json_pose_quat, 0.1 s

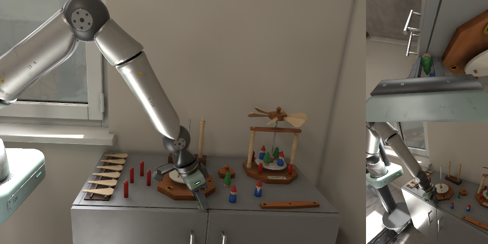R 633 63 21, 39 11 -91, -26 97 0, 27. Camera 522 -693 492, 5 96 -29, 100 -4 5
{"arm": {"position": [0.633, 0.063, 0.021], "rotation": [0.205, -0.128, 0.970, 0.027], "gripper": 0.027}}

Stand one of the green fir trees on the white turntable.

{"arm": {"position": [0.633, 0.064, 0.033], "gripper": 0.000}}
